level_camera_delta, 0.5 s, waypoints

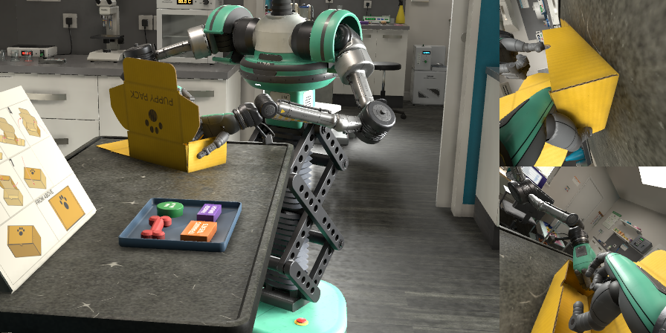R -179 383 2008, 36 87 -35, 67 -50 -55, 29, tips 16 16 107, 16 77 107, 6 44 74, -10 40 66, -21 39 59. L -130 441 1864, -53 55 -65, 77 -1 -64, 3, tips 15 -34 124, 21 -52 125, 4 -52 125, -13 -51 122, -28 -49 109. Base. Camera 484, 0 25 97, 100 -2 0

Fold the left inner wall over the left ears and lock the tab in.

R512530506504495489501t499500499i500500500m500500500r500500499l500500500 L500501499499500501497t504466483i499521490m500507497r501506497l500500500 B500500500
